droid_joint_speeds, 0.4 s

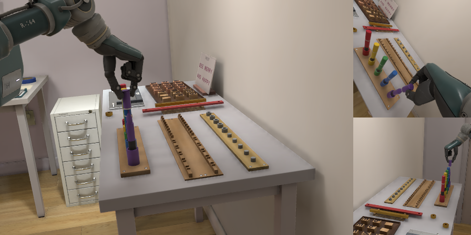R joints 94 74 -76 130 86 -69 26, 438 -168 993, 1 -1 -100, 84 55 1, 5, tips 16 32 124, 16 59 125, 7 45 63, -10 43 56, -22 42 51. Torso joints 599. Base. Camera 526 -985 1177, 3 95 -30, 100 -5 -7

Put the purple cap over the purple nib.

[-0.14, 0.04, -0.07, 0.06, -0.16, 0.13, 0.03, 1.00, -0.003, -0.020, 0.005, -0.002, 0.018, 0.005, 0.000, 0.000, 0.000, 0.000, 0.000, 0.000, 0.000, 0.000, 0.000, 0.000, 0.000, 0.000, 0.000]
